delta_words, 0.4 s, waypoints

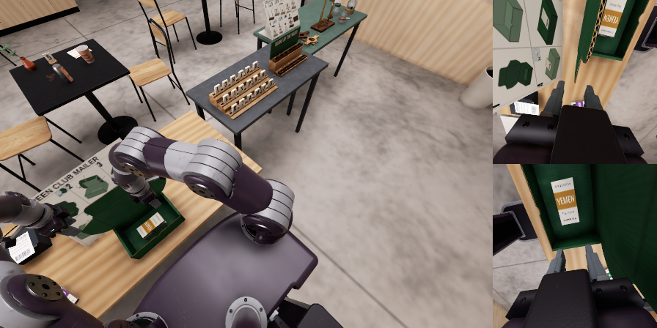R -380 786 295, 0 100 0, -71 0 71, 40. L -613 723 172, 0 100 1, 70 1 -71, 40. Base. Camera 1751, 0 86 52, 100 0 0

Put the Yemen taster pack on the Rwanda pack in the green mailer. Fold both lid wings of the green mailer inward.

R right 29 up 60 away 65 tipright 1 L right 0 tipaway 0 B500500500
